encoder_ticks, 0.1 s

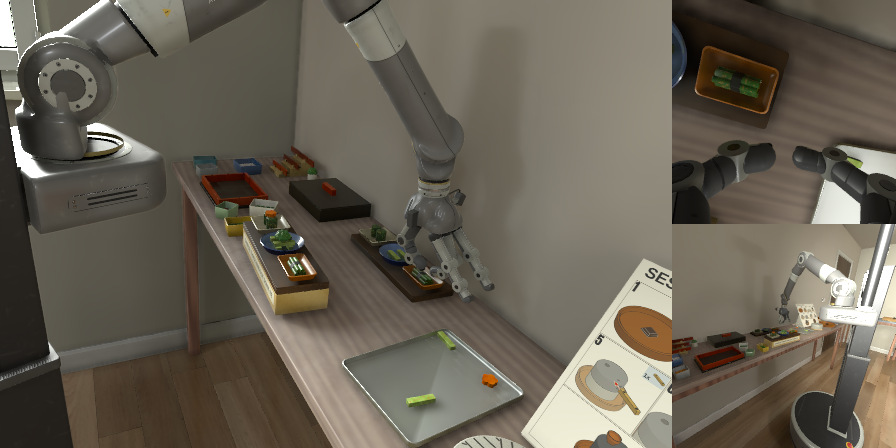R joints 22 53 -9 90 2 37 49, 610 -307 91, 9 -6 -99, -10 -99 6, 15, tips 0 -20 158, 30 125 157, 0 18 160, -30 122 159. Torso joints 913. Base. Camera -198 -781 580, 67 62 -40, 70 -70 9
2303,2647,1947,3076,2073,2466,2610,15,0,-20,158,30,125,157,0,18,160,-30,122,159,913,0,0,2048

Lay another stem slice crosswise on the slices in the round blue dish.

2342,2651,1975,3066,2036,2477,2511,15,0,-20,158,30,125,157,0,18,160,-30,125,156,913,0,0,2048
